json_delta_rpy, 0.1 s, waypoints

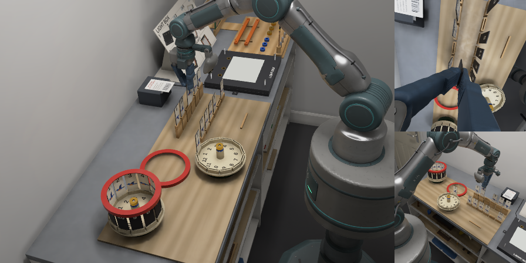R 581 -347 214, 0 2 -100, -91 41 0, 2. Base. Camera 456 1032 1175, 6 -75 -65, -100 -2 -7

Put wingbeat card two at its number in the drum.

{"arm": {"position": {"x": -42.2, "y": 114.2, "z": 1.0}, "rotation": {"roll": 3.7, "pitch": 0.5, "yaw": -15.9}, "grip": 0.00}, "base": {"forward": 0.1, "left": -0.5, "turn_left": 0.0}}
